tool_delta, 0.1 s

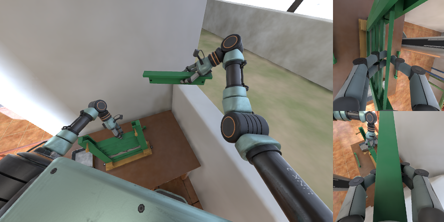R 84 331 488, -75 66 7, 8 -1 100, 14, tips 0 -15 145, 12 16 146, -12 16 145. L -298 662 339, 35 88 -31, 34 -43 -83, 2, tips 0 11 145, 12 -9 146, -12 -9 146. Base. Head 17 50. Camera 979, 0 77 64, 100 0 0

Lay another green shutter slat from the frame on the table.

R500500499500500500486t500518492i500482491m500485494 L504510479500500500498t500480490i500514493m500517492 B500500500
